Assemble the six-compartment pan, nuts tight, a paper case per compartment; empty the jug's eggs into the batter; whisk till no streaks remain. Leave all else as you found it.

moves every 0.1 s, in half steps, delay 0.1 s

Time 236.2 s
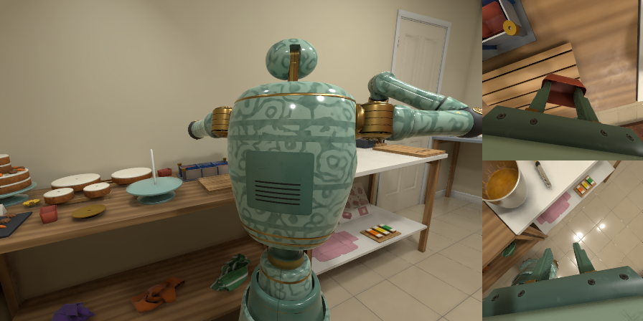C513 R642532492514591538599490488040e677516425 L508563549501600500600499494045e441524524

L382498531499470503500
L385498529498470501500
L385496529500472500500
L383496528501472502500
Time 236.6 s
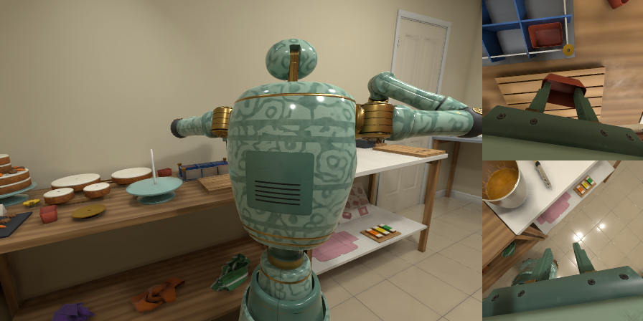C513 R642532492514591538599490488040e677516425 L482563556501600500599499516045e426519511

L385496529501472502500
L385498529501470502500
L391500528501472502500
L416514521501480502500
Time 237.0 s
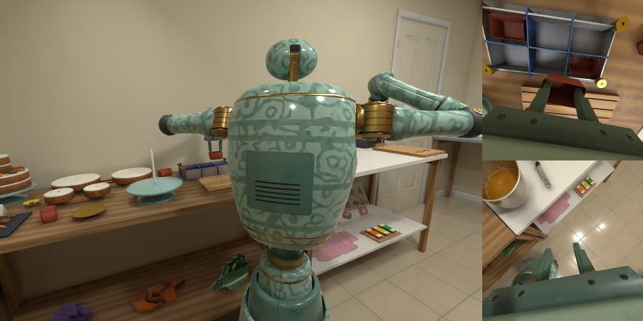C513 R642532492514591538599490488040e677516425 L457563562500600500593500537045e418515501

L449528513500488500500
L477522506
hold
hold
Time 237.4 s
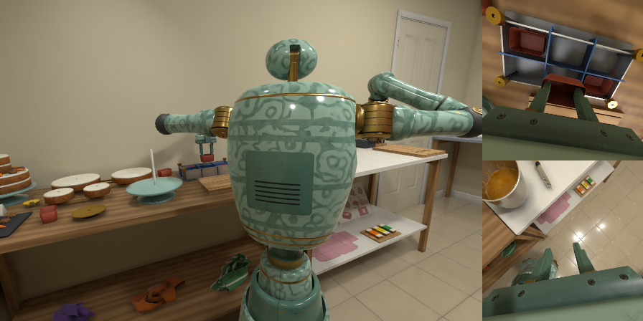C513 R642532492514591538599490488040e677516425 L450567564501600499591500542045e417515499

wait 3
L502500499
hold
L502500499
hold
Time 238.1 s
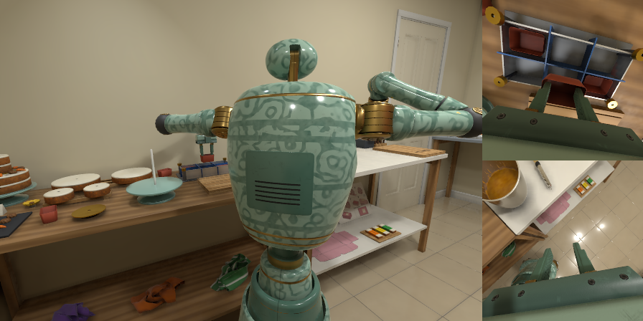C513 R642532492514591538599490488040e677516425 L450567564500600500591500542045e417515499

hold
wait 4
L500524500
L498550501500498500500
L498562501
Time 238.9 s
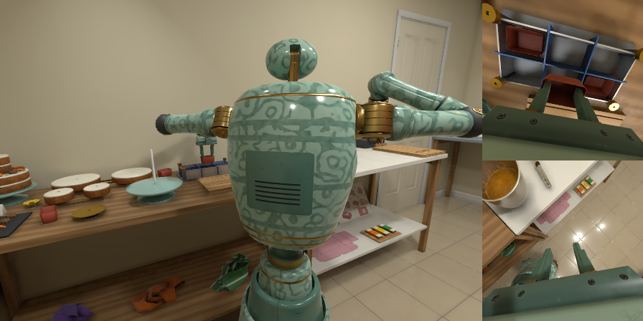C513 R642532492514591538599490488040e677516425 L450572564500600499590500543045e418516499

L499558498
L499550498
L499538498
L499528498
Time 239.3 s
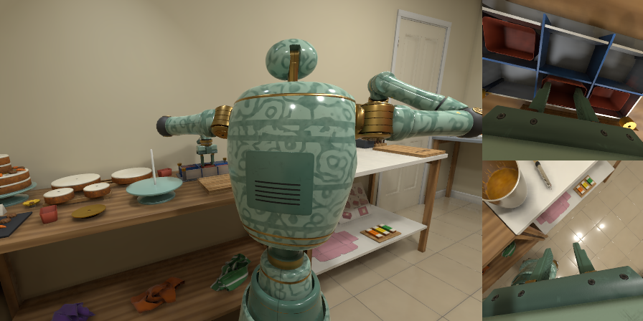C513 R642532492514591538599490488040e677516425 L450584564500600499590500543045e418518500

L500518500
L500508500
hold
hold
L499500498500500500490
